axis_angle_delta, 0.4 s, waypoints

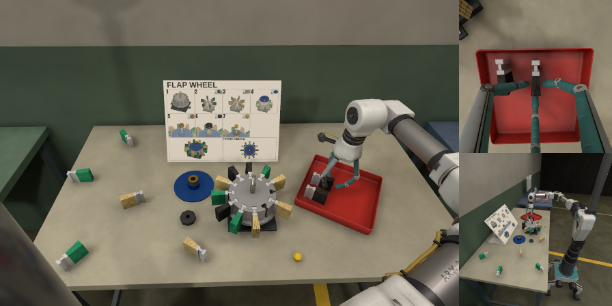R 577 -466 39, 4 3 -100, 46 -89 -1, 32, tips 0 -22 199, 19 11 199, -19 11 199. Base. Camera -1 -86 752, 72 -4 -69, -5 -100 1

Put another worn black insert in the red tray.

position: -0.9 2.6 5.3; gripper: 3.2; thumb: 0.0 0.0 -0.1; index: 0.0 0.0 0.0; middle: -0.1 0.1 0.0
